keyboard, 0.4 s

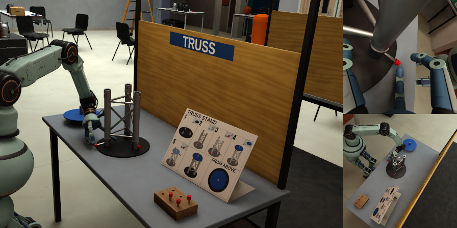R -327 725 1610, 29 57 -77, -89 -14 -44, 89, tips 0 -107 132, 31 18 147, -13 8 146. Base. Camera 1484, 2 33 94, 100 -6 0

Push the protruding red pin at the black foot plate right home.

> a3 f8 s8 i1 e1 l3
